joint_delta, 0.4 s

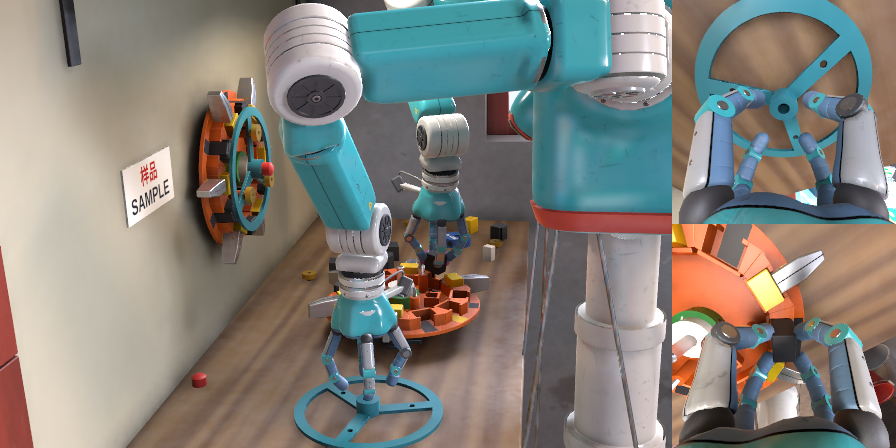R joints 93 33 -122 126 64 -57 -77, 290 -169 103, 8 -13 -99, -96 -28 -4, 30, tips 0 -22 122, 22 0 122, 0 22 123, -21 0 123. L joints 87 39 -126 112 -112 40 -65, 336 198 50, -1 -1 -100, -96 -29 1, 50, tips 0 32 123, 32 0 124, 0 -31 123, -31 0 123. Torso joints 579. Base. Camera 98 1233 592, 24 -93 -29, -97 -24 -5

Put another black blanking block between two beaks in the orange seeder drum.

R490489500488500502500485t500509496i484500493m500484493r515500493 L500500500500500500500501t500500500i500500500m500500500r500500500 B500500500
